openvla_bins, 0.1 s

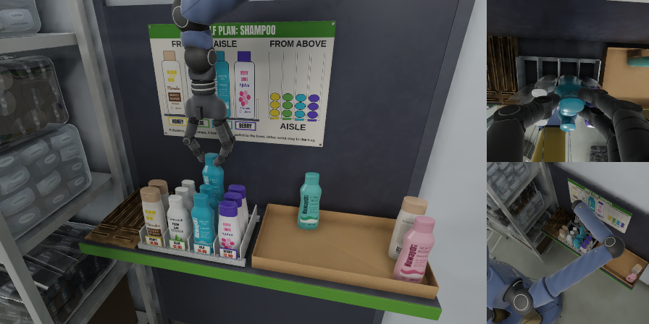R -93 -15 817, 4 90 43, 96 8 -25, 25, tips 0 -23 176, 15 25 178, -15 24 178. Base. Camera 605, -2 -89 -45

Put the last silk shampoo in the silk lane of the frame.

128 138 131 128 128 128 18 128 128 128 128 128 128 128 128 128 128 128 128
